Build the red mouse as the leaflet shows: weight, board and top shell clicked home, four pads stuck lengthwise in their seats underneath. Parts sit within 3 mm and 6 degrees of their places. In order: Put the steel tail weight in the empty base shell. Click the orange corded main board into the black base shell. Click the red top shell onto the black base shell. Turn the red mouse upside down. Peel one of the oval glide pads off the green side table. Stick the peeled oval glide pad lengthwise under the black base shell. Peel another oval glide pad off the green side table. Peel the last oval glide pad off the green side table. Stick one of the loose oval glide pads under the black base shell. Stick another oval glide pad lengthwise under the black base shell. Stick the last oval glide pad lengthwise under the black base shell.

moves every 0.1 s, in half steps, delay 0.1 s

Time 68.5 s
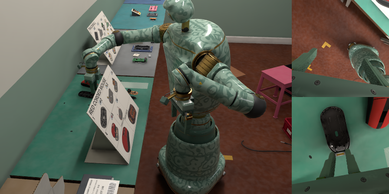C532 R426709610500600501530499595025e457654676 L535673483500600500467500594110e602646477

R502524502
R502518502
R500510500
hold
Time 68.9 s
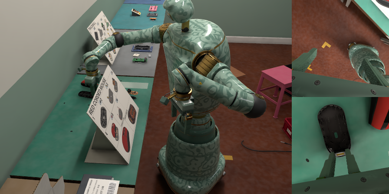C532 R426714610500600500530500595025e457656676 L535673483500600500467500594110e602646477

hold
hold
R502500502500500500510
R502500502500500500509
hold
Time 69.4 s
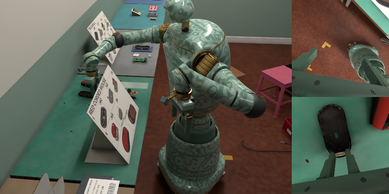C532 R426714610500600500530500595035e457657676 L535673483500600500467500594110e602646477

hold
R500494500
R500488498
R500488498
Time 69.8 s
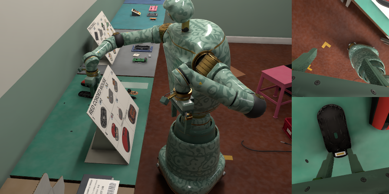C532 R426714610500600500530500595034e457657676 L535673483500600500467500594110e602646477

R500492500
R500496500500500500466
hold
hold
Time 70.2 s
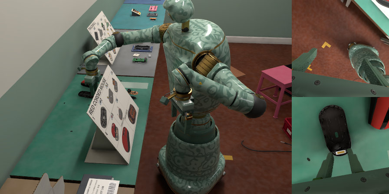C532 R426712609500600501530499595034e457656676 L535673483500600500467500594110e602646477

hold
R500504502
R502512502
R502518500
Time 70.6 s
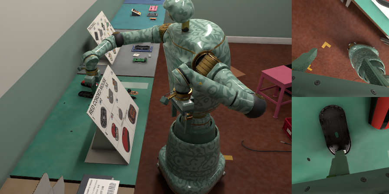C532 R426712609500600501530499595000e457656676 L535673483500600500467500594110e602646477

R502520500
R502518500
R502518502500500500500
hold
